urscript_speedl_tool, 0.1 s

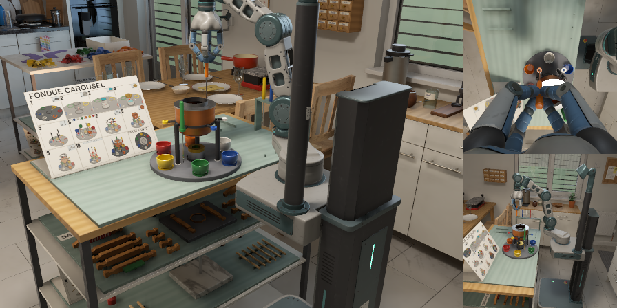R -83 299 1591, -1 100 1, -8 1 -100, 8, tips 0 -13 157, 12 0 157, 0 13 157, -14 0 157. Base. Camera 673, 0 39 92, 100 -1 0

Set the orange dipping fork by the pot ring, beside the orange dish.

speedl(in_tool([0.001, -0.003, 0.023, 0.00, 0.00, 0.00]), a=5)
rq_move(255)
set_thumb([0.000, 0.000, 0.000])
set_index([0.000, 0.000, 0.000])
set_middle([0.000, 0.000, 0.000])
set_ring([0.000, 0.000, 0.000])
set_base([0.000, 0.000, 0.00])
